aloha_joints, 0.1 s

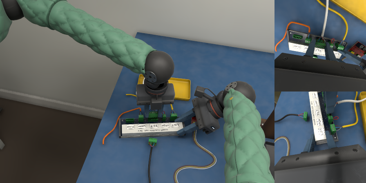R joints 100 2 -115 56 -25 92 66, 822 178 29, -67 26 -70, 36 93 0, 34. L joints 108 49 -109 108 99 -82 -56, 756 249 52, 0 1 -100, 93 -36 0, 30. Torso joints 473. Camera 496 -177 728, 28 59 -75, 91 -42 1
[1.891, 0.863, -1.897, 1.876, 1.725, -1.437, -0.974, 0.27, 1.737, 0.034, -2.007, 0.984, -0.444, 1.613, 1.148, 0.31, 0.473]

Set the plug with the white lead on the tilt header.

[1.887, 0.864, -1.897, 1.879, 1.717, -1.428, -0.979, 0.00, 1.735, 0.034, -2.006, 0.982, -0.442, 1.613, 1.147, 0.01, 0.473]
